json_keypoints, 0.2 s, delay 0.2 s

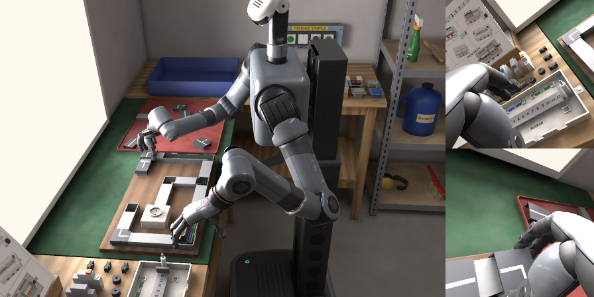R 540 -158 851, -2 4 -100, 63 -77 -4, 54, tips 18 13 124, 27 83 124, 6 83 125, -14 43 56. L 298 504 1024, 0 0 -100, -100 0 0, 96, tips 17 13 122, 29 -106 123, 6 -107 125, -18 -107 121. Base. Camera 216 1361 1839, 1 -84 -54, -100 1 -4
{"right": {"points": [542.6, -161.8, 971.4, 516.3, -128.9, 853.1, 563.0, -186.2, 849.9], "thumb": [17.6, 12.5, 123.7], "index": [26.9, 83.1, 124.5], "middle": [5.6, 82.9, 124.5], "ring": [-13.6, 43.1, 56.2]}, "left": {"points": [297.9, 503.3, 1144.4, 239.5, 504.1, 1024.6, 355.5, 503.7, 1024.2], "thumb": [16.9, 12.7, 122.0], "index": [29.1, -106.0, 123.5], "middle": [5.6, -106.9, 124.6], "ring": [-18.0, -107.0, 121.0]}, "base": [0.0, 0.0, 0.000]}

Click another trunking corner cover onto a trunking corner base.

{"right": {"points": [539.1, -157.0, 966.1, 521.4, -134.3, 846.0, 558.6, -180.0, 846.3], "thumb": [20.8, 46.1, 115.7], "index": [25.8, 64.7, 121.9], "middle": [5.6, 64.9, 120.5], "ring": [-13.5, 43.1, 56.1]}, "left": {"points": [297.4, 503.7, 1144.2, 239.1, 504.4, 1024.3, 355.1, 504.0, 1024.0]}, "base": [0.0, 0.0, 0.001]}
